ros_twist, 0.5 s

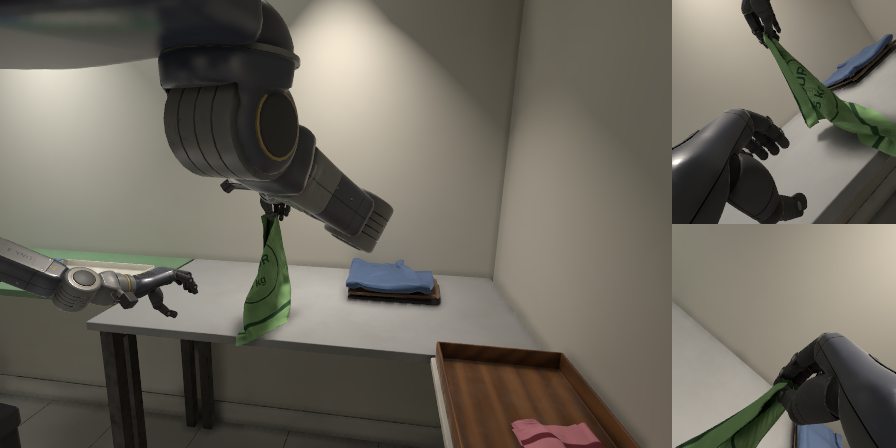R 698 30 1053, 45 15 -88, 83 29 47, 0, tips 15 51 119, 19 58 126, 3 55 124, -12 51 122, -27 52 109. L 479 172 877, 57 -20 -80, -75 27 -60, 54, tips 15 -12 124, 21 -81 125, 4 -81 125, -13 -82 121, -28 -84 109. Base. Camera -263 -401 1259, 95 24 -21, 25 -97 2

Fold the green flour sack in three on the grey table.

right_twist: {linear: {x: 0.000, y: 0.000, z: 0.000}, angular: {x: 0.00, y: 0.00, z: 0.00}}
right_gripper: {position: 0.000}
right_thumb: {thumb_x: 0.000, thumb_y: 0.000, thumb_z: 0.000}
right_index: {index_x: 0.000, index_y: 0.000, index_z: 0.000}
right_middle: {middle_x: 0.000, middle_y: 0.000, middle_z: 0.000}
right_ring: {ring_x: 0.000, ring_y: 0.000, ring_z: 0.000}
right_little: {little_x: 0.000, little_y: 0.000, little_z: 0.000}
left_twist: {linear: {x: -0.003, y: -0.091, z: -0.013}, angular: {x: 0.01, y: 0.00, z: 0.02}}
left_gripper: {position: 0.058}
left_thumb: {thumb_x: 0.000, thumb_y: 0.002, thumb_z: 0.000}
left_index: {index_x: 0.000, index_y: -0.002, index_z: 0.000}
left_middle: {middle_x: 0.000, middle_y: -0.002, middle_z: 0.000}
left_ring: {ring_x: 0.000, ring_y: -0.002, ring_z: 0.000}
left_little: {little_x: 0.001, little_y: -0.004, little_z: 0.000}
cmd_vel: {linear: {x: 0.000, y: 0.000}, angular: {z: 0.000}}
